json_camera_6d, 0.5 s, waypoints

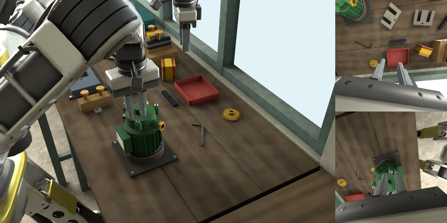R -75 2 836, 3 79 61, -90 28 -32, 20. L 50 -200 1025, 3 80 60, -12 -60 79, 34. Base. Camera 679, -3 -80 -60
{"right": {"position": [-0.075, 0.002, 0.836], "rotation": [0.426, 0.538, -0.727, -0.904, 0.280, -0.323], "gripper": 0.020}, "left": {"position": [0.050, -0.200, 1.025], "rotation": [-0.992, 0.096, -0.081, -0.123, -0.596, 0.794], "gripper": 0.034}, "base": [0.000, 0.000, 0.000]}

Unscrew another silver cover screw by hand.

{"right": {"position": [-0.075, 0.006, 0.838], "rotation": [0.354, 0.559, -0.750, -0.935, 0.237, -0.265], "gripper": 0.020}, "left": {"position": [0.051, -0.200, 1.025], "rotation": [-0.992, 0.097, -0.080, -0.122, -0.596, 0.794], "gripper": 0.034}, "base": [-0.001, 0.000, 0.000]}
